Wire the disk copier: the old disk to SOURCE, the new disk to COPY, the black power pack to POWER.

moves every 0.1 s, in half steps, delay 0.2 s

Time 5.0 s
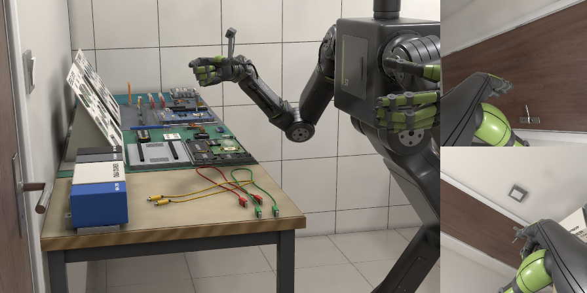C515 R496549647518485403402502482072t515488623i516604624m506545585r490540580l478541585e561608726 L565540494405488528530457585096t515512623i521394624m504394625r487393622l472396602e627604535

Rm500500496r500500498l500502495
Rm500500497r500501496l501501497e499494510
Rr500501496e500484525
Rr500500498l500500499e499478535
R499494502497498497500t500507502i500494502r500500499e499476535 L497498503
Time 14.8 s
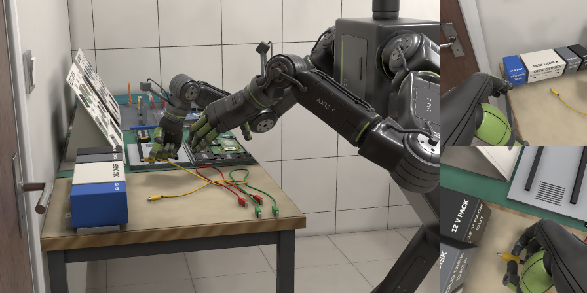C515 R451617660462573443491558581001t518534606i519556608m506545562r490543556l478542551e530595706 L500580571490582556598500518096t515512623i521394624m504394625r487393622l472396602e587577512

R462512506i501492496
R473506499i501493496
R488502498t500508496
hold
hold
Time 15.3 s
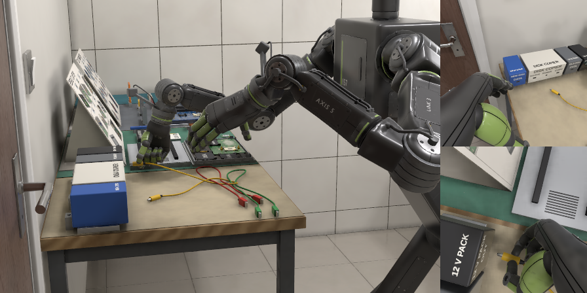C515 R442621665462570440497564577001t518534606i519556608m506545562r490543556l478542551e528593706 L500580571490582556598500518096t515512623i521394624m504394625r487393622l472396602e587577512

hold
R501498503 L502498501
R497498503500498500500
R492498504501496498500
R491498503499496496500
R491498501499496496500
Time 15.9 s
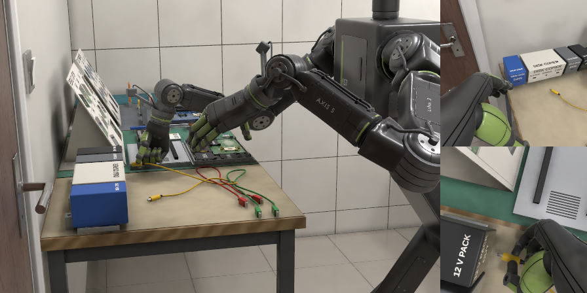C515 R442621665462570440497564577001t518534606i519556608m506545562r490543556l478542551e528593705 L500580571490582556598500518096t515512623i521394624m504394625r487393622l472396602e587577512

R491496503501496498500
R491496503501496498500
R493498502
R494498500
R494498498
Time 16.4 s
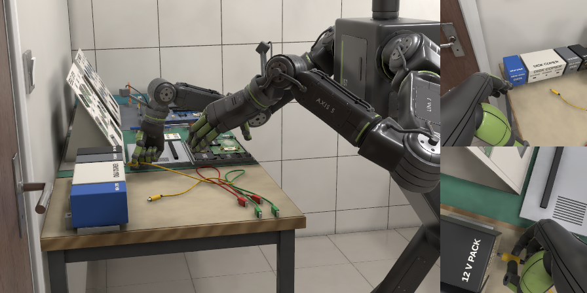C515 R439621666467572439496564577001t518534606i519556608m506545562r490543556l478542551e525590704 L500580571490582556598500518096t515512623i521394624m504394625r487393622l472396602e587577512

R496496499
R497498501t502509495i502491495
Rt502511494i502490494
Rt502513493i503488493
Rt502514492i503487492
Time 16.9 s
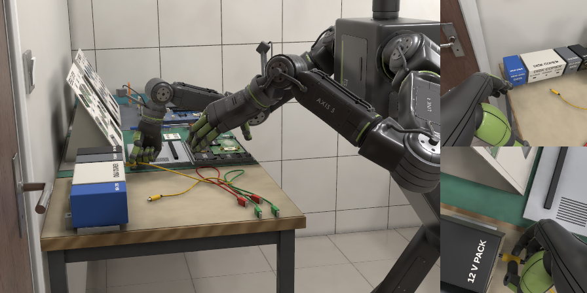C515 R438621666467572438496564577001t517534606i519556608m506545562r490543556l478542551e524589703 L500580571490582556598500518096t515512623i521394624m504394625r487393622l472396602e587577512

R499498502t503518489i504483489m500500501
R499498502499508510500t503520487i504482487
R497498501499518521500t503521487i504481487
R499498502498522525500e523526512
R497498503498522525500t503521487i504480486
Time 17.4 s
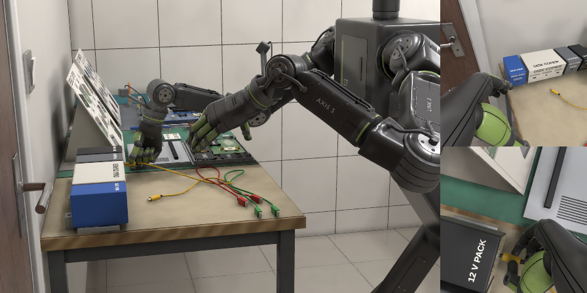C515 R437621665462570440495564577001t518535606i519556608m506545563r490543556l478542551e525590703 L500580571490582556598500518096t515512623i521394624m504394625r487393622l472396602e587577512

R495496503499514516500
R491496501
R489496501
R487494500
R485494499
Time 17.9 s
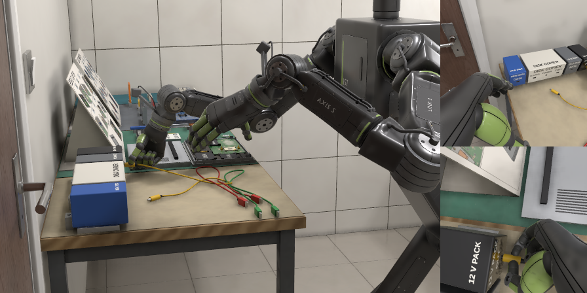C515 R436621665446563445496564577001t516535606i519556609m506545563r490543556l478542551e529595705 L500579571490582556598500518096t515512623i521394624m504394625r487393622l472396602e587577512

R485494499
hold
hold
hold
R495496503
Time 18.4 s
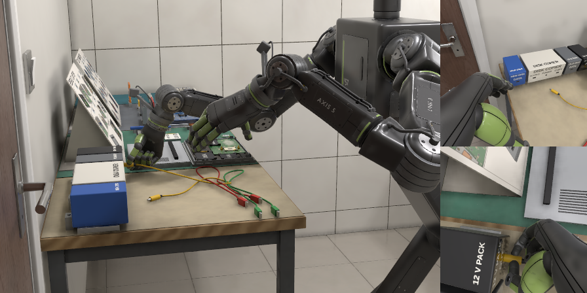C515 R435621665446564445496564577000t515535606i519556609m506545563r490543556l478542551e528594703 L500579571490582556598500518096t515512623i521394624m504394625r487393622l472396602e586577512

R499496504
R503496503
R507496504
hold
Rt505517490i503483488m500500499l500500499
Rt504513493i502487491m500500498r500501499l500501499
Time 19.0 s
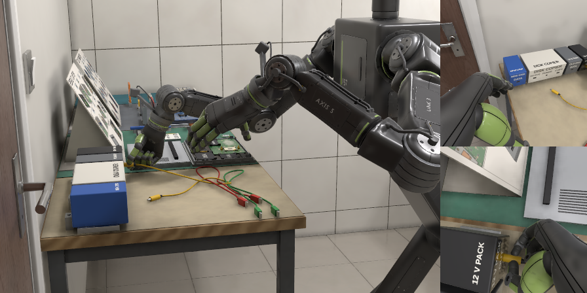C515 R435621665446563445496564577001t516535606i519556609m506545563r490543556l478542551e529595704 L500580571490582556598500518096t515512623i521394624m504394625r487393622l472396602e587577512

Rt504512494m500500499
Rt502510495i501489493
Rt500504498i499496497r500499500l500499500
Rt500499500i500501500m500500501r500499501
Rt499497500i500503500
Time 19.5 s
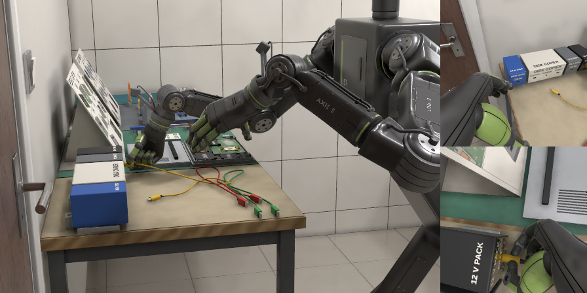C515 R435620665446563445496564577001t517535607i518556609m506545562r490544555l478543550e529595704 L500580571490582556598500518096t515512623i521394624m504394625r487393622l472396602e587577512

Rt500495501i500505500
Rt499487500i499515499m500499505r500500503l501500501
Rt500491500i499512499m500498507r500499504l501498505
Ri499507499m500498507r500498507l501497505
Rt500500499m500500506l501498506
